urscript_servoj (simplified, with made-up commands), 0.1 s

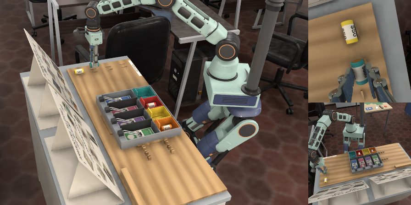R joints 14 52 5 62 -4 66 -33, 659 -125 67, 0 0 -100, 40 -92 0, 25. Torso joints 289. Base. Camera 453 1570 1103, -6 -80 -60, -100 2 7
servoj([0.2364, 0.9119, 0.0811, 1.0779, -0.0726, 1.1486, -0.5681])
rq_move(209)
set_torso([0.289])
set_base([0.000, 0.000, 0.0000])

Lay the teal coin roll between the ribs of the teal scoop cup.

servoj([0.2260, 0.8189, 0.0847, 1.1283, -0.0688, 1.1916, -0.5540])
rq_move(226)
